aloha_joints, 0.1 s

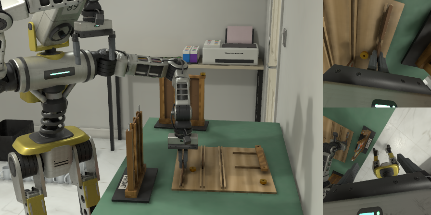R joints 142 6 -100 77 -39 99 -109, 340 31 489, 0 0 -100, 0 -100 0, 110. L joints 66 70 -90 104 -104 70 -5, 390 350 45, 0 0 -100, -66 -75 0, 5. Torso joints 471. Base. Camera 1604 -609 762, -78 55 -30, 58 81 -1
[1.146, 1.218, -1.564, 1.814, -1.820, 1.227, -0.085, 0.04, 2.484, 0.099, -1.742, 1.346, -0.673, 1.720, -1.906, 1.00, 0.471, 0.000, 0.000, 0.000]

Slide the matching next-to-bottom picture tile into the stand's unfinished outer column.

[1.199, 1.251, -1.524, 1.868, -1.779, 1.312, -0.081, 0.05, 2.484, 0.100, -1.742, 1.346, -0.673, 1.720, -1.906, 1.00, 0.472, 0.000, 0.000, 0.000]
